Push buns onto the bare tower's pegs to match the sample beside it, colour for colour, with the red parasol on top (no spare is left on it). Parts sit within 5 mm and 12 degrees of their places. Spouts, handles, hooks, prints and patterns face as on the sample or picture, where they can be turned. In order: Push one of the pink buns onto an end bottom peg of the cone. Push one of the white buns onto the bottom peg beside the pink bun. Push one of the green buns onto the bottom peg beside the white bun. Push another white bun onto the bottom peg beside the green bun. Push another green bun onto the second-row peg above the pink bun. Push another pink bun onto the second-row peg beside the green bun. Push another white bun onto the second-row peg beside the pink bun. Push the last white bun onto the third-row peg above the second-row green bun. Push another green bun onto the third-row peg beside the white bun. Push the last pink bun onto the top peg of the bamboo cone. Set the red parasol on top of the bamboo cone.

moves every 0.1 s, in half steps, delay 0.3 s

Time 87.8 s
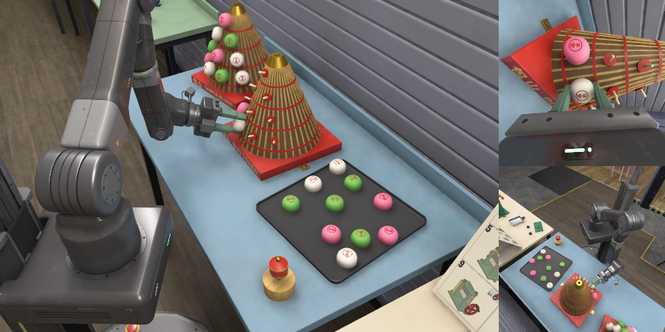C541 R484697528592537514539408490042e431587501

R501498498500500500511
hold
hold
R502498496500500500500
R499498497
R486494497
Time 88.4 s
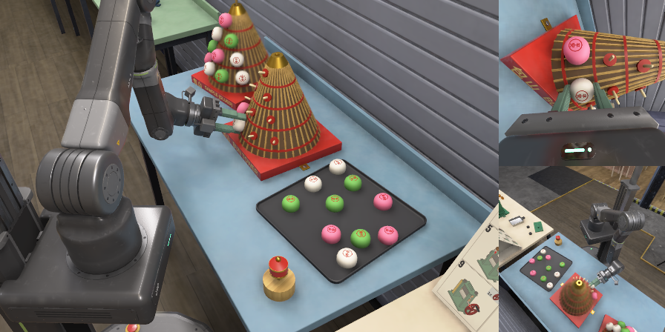C541 R484697528592537514539408490051e431587501

R472488493502502501500
R469486477511514513500
R477490461521528524500
R496496446528538537500
R516502434530546542500
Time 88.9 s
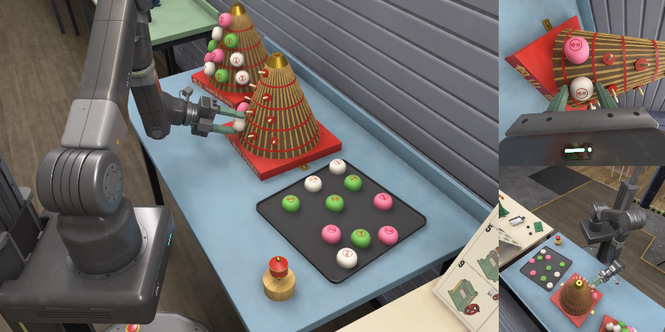C541 R480695527591538513540409488053e427583499

R535506423529550544500
R544510419527550543500
R552512412525552540500
R557512408523554539500
R560512405520556535500
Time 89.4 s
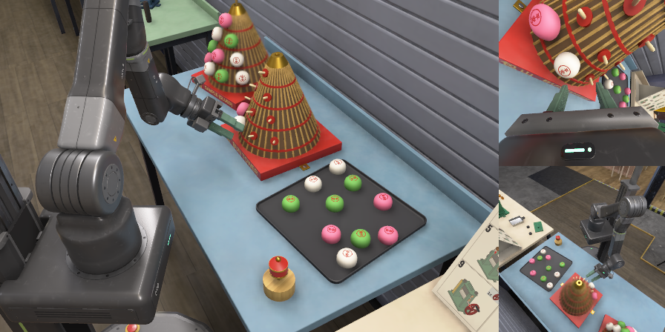C541 R483696511574567494555435448053e434569487

R563512404519556532500
R562512406520558531500
R559510407520560531500
R554510413523562530500
R547512421527560527500
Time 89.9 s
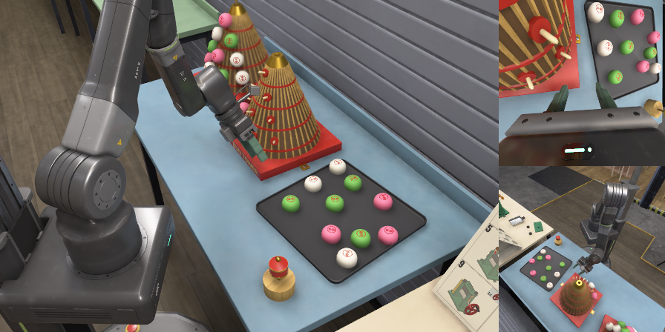C541 R499699486540590481536466413053e454562472

R539514432527556525500
R531514444527552523500
R518516464520538517500
R508516480512522511500
R500508491506510505500
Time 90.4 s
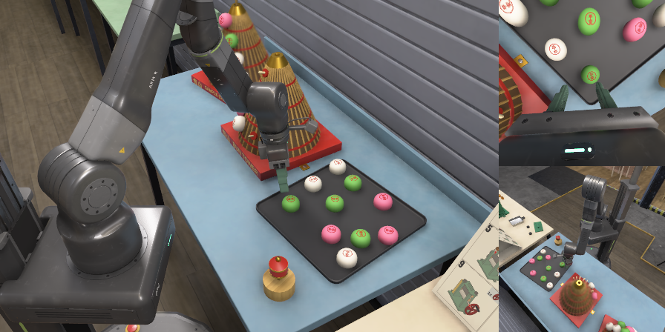C541 R512703465507599492489493401053e472561456

hold
hold
hold
hold
hold
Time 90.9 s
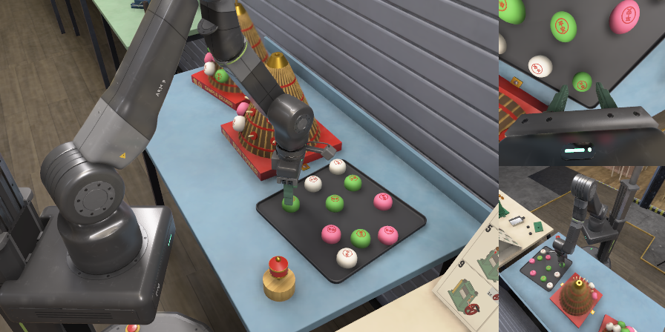C541 R514705462499600500475500403053e476563453

hold
R496498498
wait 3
R497514496501500498500
R496530495
R495536497
R498532499
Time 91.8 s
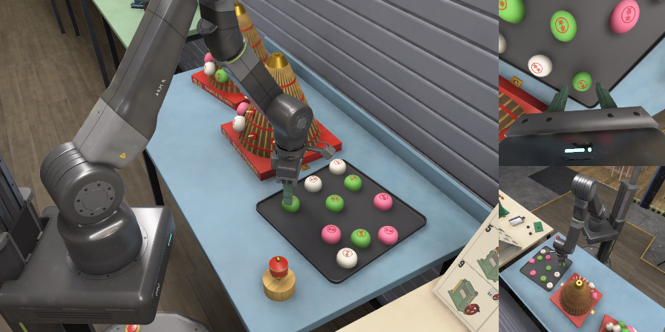C541 R514706461500600500475500403053e477563454

R498526499
R499516497
R498506499
R498500499
R498500499499500497487
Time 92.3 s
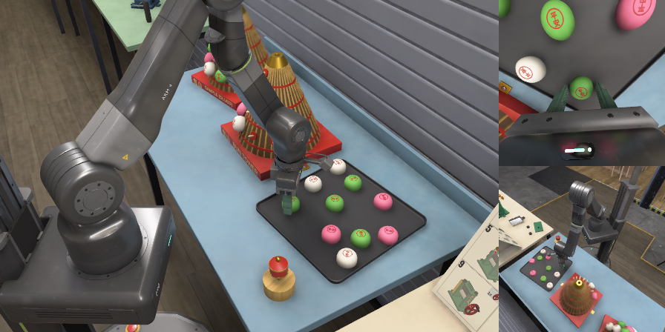C541 R513715461500600500475500403053e481569457

hold
R498500499500500500500
R499498497
hold
hold
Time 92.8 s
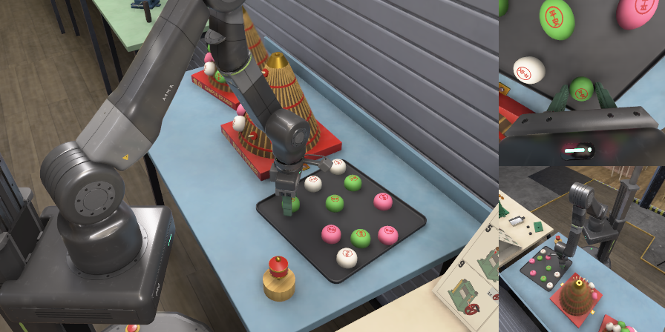C541 R513715462501600500475500403043e481569458

hold
R496484498500500500490
R497470501502498496490
R495464511512490486490
R489468521521482473500
R484474530523480469500
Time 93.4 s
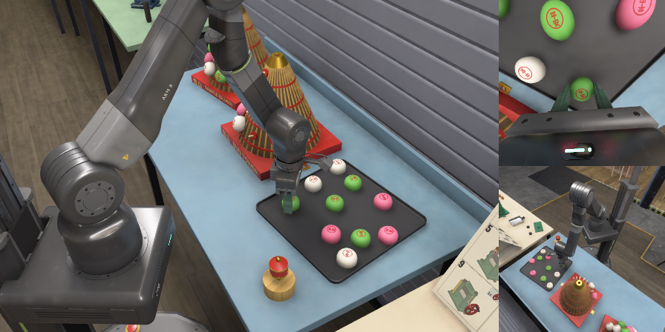C541 R513712462501600500475501403043e479567456

R481482537521482473500
R479488541521484477500
R471486552521480473500
R458482573523476464500
R445476589523474456500
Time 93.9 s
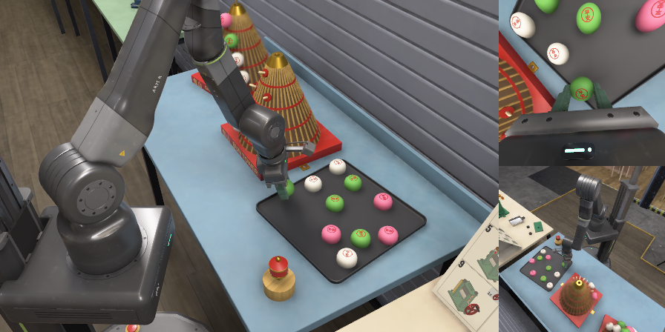C541 R510706470523595521494523403042e471561457

R438472594523474451500
R437470591521476450500
R439470583522478448500
R445470573522478448500
R452470558520480447500
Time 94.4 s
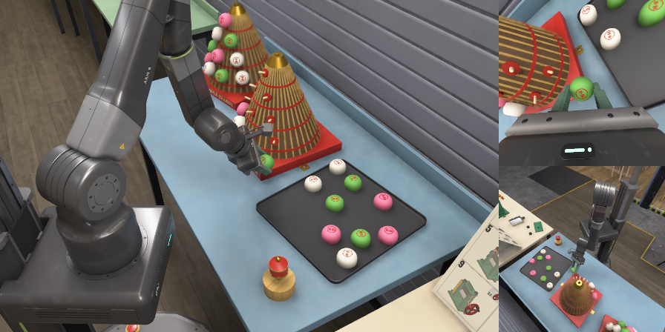C541 R496700493550574546528536411042e455565475

R466476543518486455500
R484486528514490469500
R497494514509494482500
hold
hold
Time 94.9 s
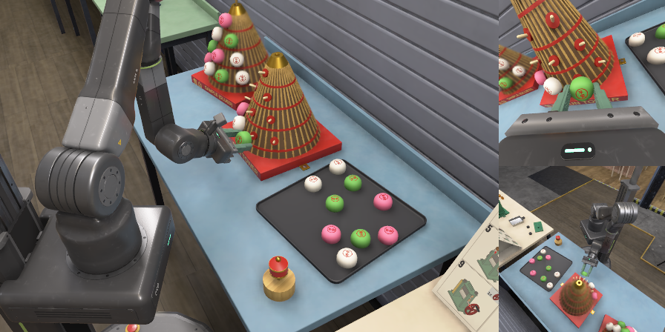C541 R485694507565541564555532423042e439580495

hold
hold
hold
R503500499
hold
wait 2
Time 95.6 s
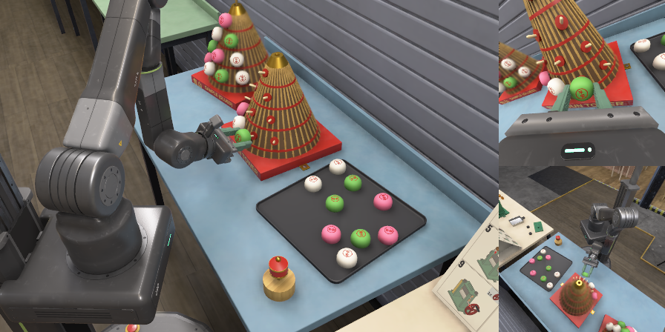C541 R485694508566537565557532424042e439583496

R506504505499498497500
R511508510498496495500
R514510512497498496500
R516508513
R517508515
R517508515
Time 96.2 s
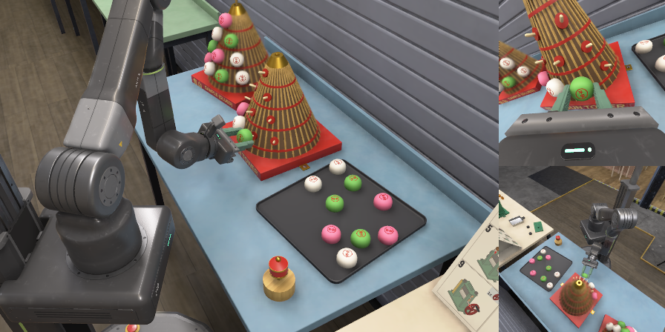C541 R487695510566537566559530425042e441584497

R517510515
R515508514
R511506510
hold
hold
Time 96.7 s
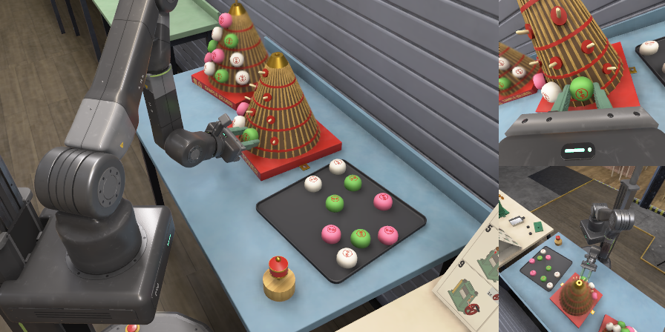C541 R491697513566537566559529425043e444585497

hold
R504502502
R501500498500500500512
hold
hold
hold
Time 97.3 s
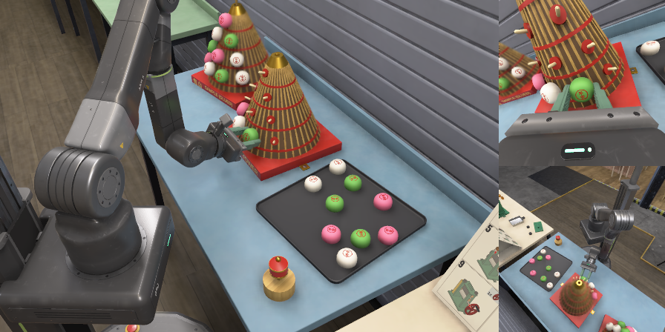C541 R491697514566537566559529424042e444585497

hold
hold
R497496496
R488492489
R481488477501500503500
R483484460502504519500
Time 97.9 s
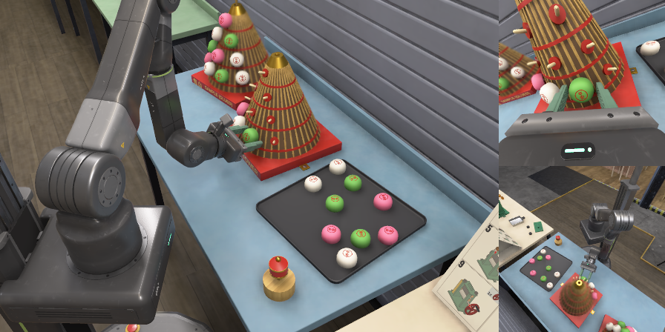C541 R491698514566537565559529424054e444585497

R492482446501512537500
R511484443502522553500
R533488449505528561500
R557494460506536564500
R574500470505540561500
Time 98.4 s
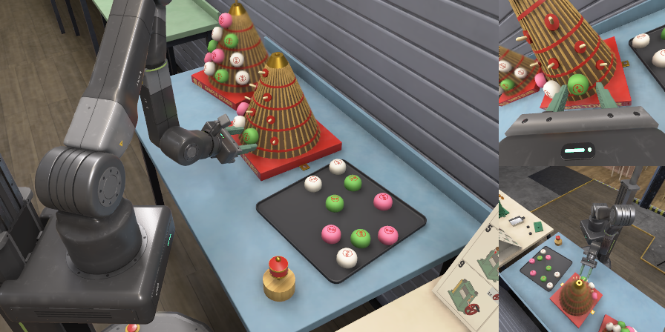C541 R488694504562548562548540422054e445573487

R587504484504542558500
R596508493504544554500
R592510496500540547500
R579512500499534542500
R575514503498534539500
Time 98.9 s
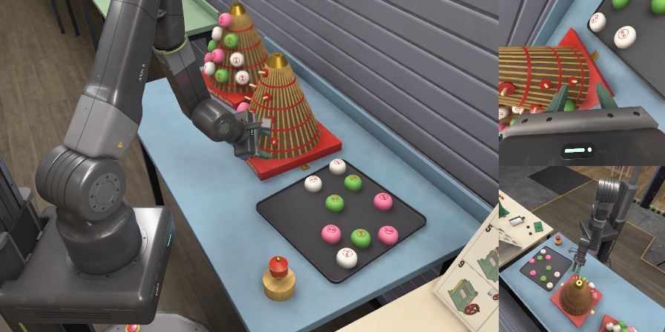C541 R506694497546576546491556418054e459559465

R585518501492542541500
R591522497487548543500
R585522496483552543500
R573520493479554541500
R560520488475552535500
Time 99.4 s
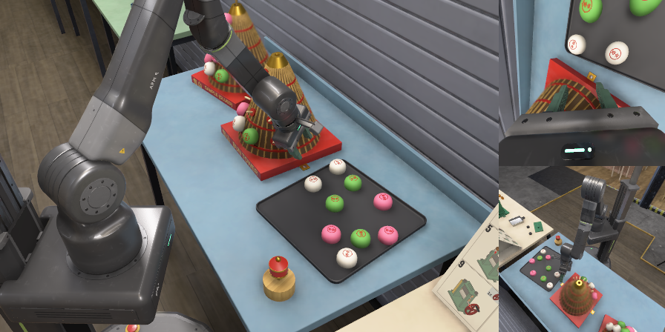C541 R530698498527592530442540429054e473565461

R545520487475546527500
R526518489479532519500
R511514492488520510500
R502508496
hold
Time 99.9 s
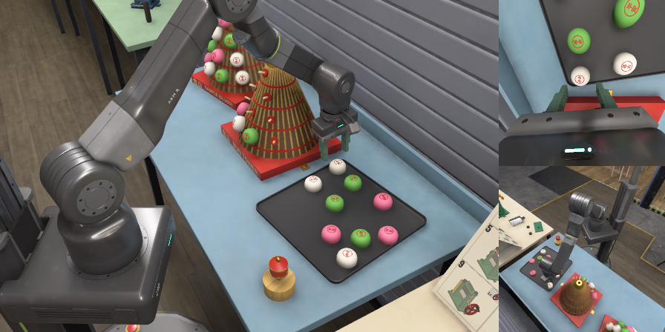C541 R547704496503600504408504460054e486581465

R498498499500500500500
hold
hold
hold
hold
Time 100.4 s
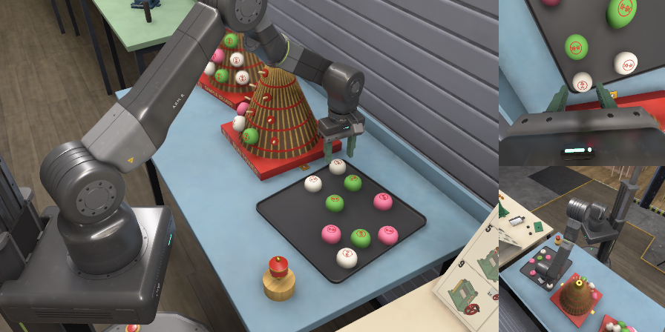C541 R548706495500600500406500466054e487583466

R496496498
R494496499
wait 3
R498510499
R496522498
R496528498500498500500
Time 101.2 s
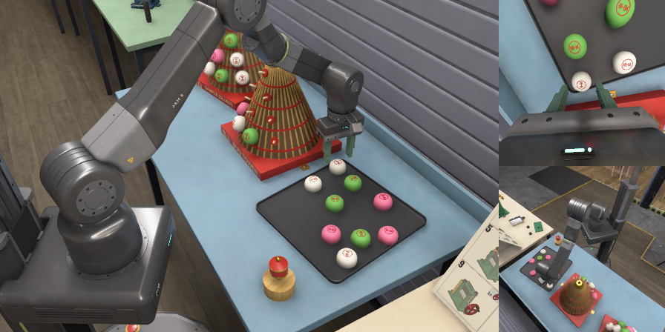C541 R548706495500600500406500465054e487583466

R496526498
R498520499
R498512499
hold
hold
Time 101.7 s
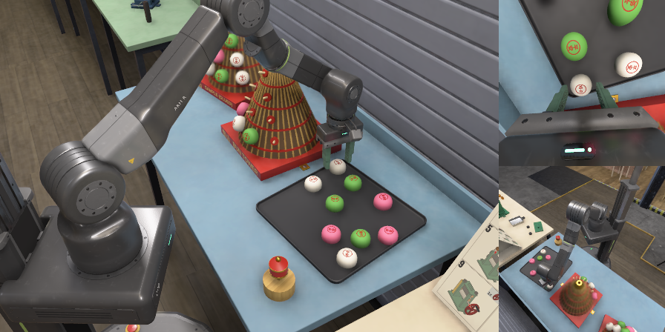C541 R547712495500600500406500465054e489587468

R499498497500500500486
hold
R498500499
R498500499
hold
hold
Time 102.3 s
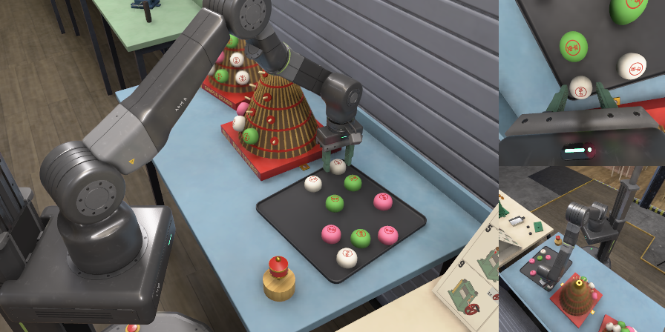C541 R547713495500600500406500465052e489587468

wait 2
R498482499503500499490
R496466500506502501500
R485464503528508503500
R470474507551514506500
R447476507561518509500
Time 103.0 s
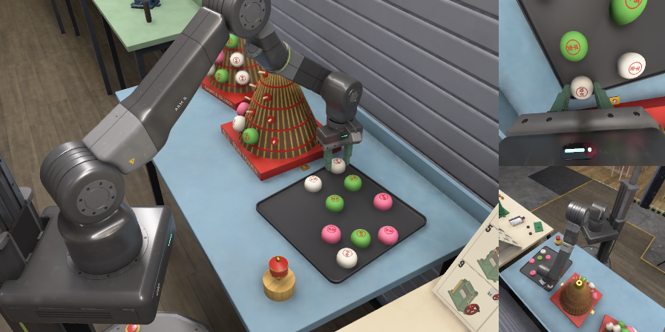C541 R547710495500600502406501465044e488585467

R427472505563522510500
R408468504562524511500
R394464500558522514500
R390460495560522515500
R393460494562522516500
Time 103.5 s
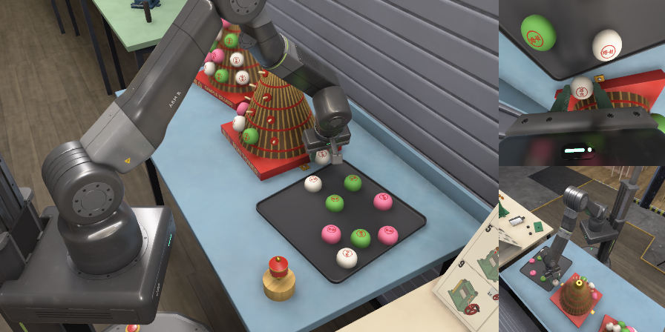C541 R532703497498586551401507485044e487572452

R411462495563524510500
R430468496557526502500
R458480499544522498500
R478490504529516497500
R489496503514508498500
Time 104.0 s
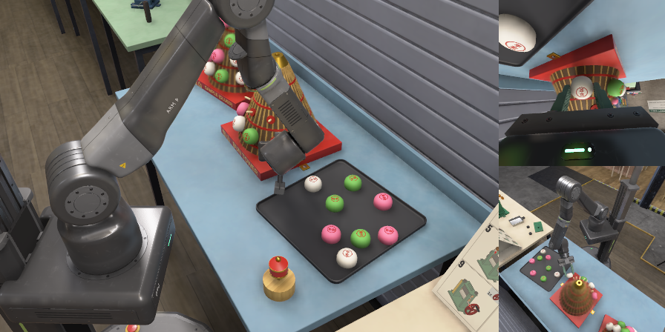C541 R507694496508549587400500509044e494571439

R496498500
hold
hold
R498500508
R499504515501500498500
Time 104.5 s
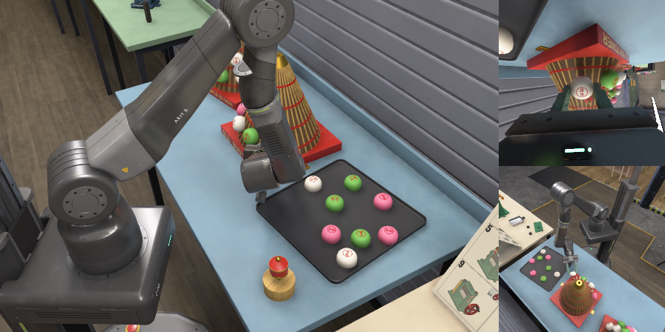C541 R504693497515538591401500516044e498577438

R499506520
R502506519
R501506521
R502508523
R502508523
R502508521
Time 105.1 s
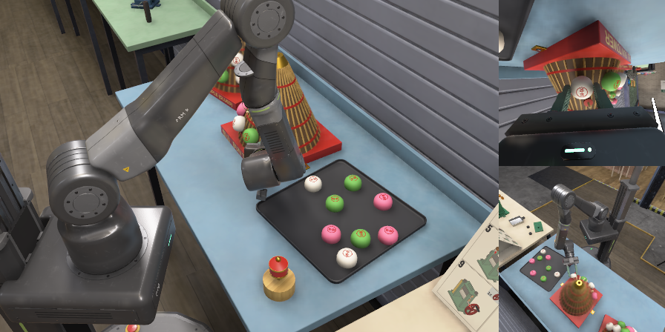C541 R505695501515537592401500516044e498579442

R501504516
hold
hold
hold
R498500504
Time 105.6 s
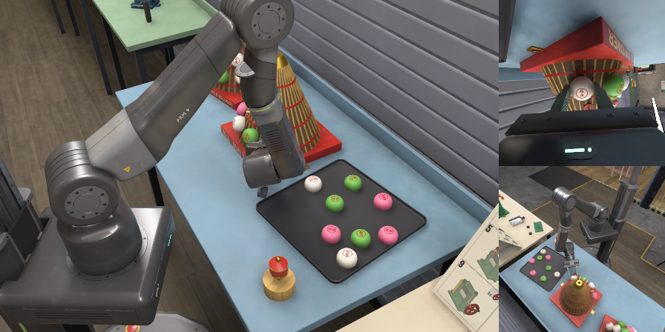C541 R505696505515537592401500516045e498580444

R498498499500500500511
hold
hold
hold
R496498495
R495492484
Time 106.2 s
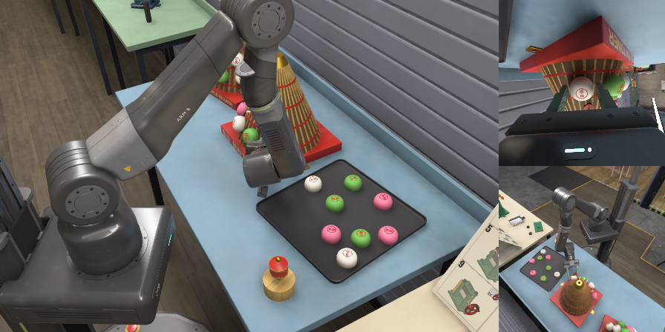C541 R505696505515537592401500516055e498580444

R495488470497498496500
R500494469483484485500
R506504471467466472500
R523512469457458465500
R542520458455454461500
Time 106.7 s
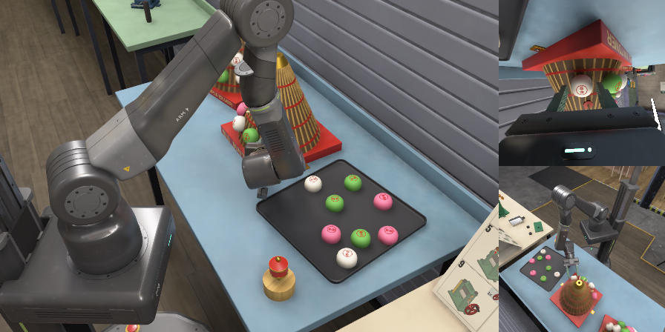C541 R505695500512541590401506511055e497577441

R557524446455452461500
R564524436457450462500
R567522431457448465500
R566518428458448467500
R562514428457446469500
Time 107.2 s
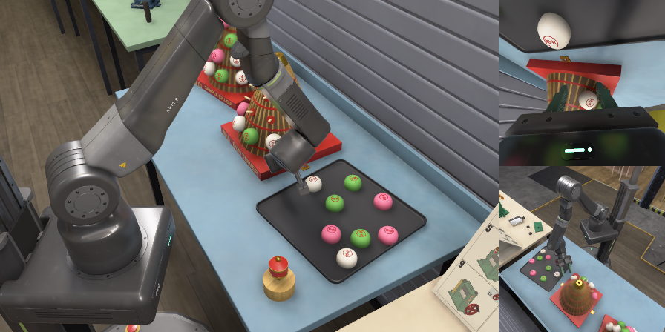C541 R516701488497572570414533462055e490568440

R558510431456446473500
R553506437455444474500
R545502442456444475500
R540500449456444477500
R535500455458448481500
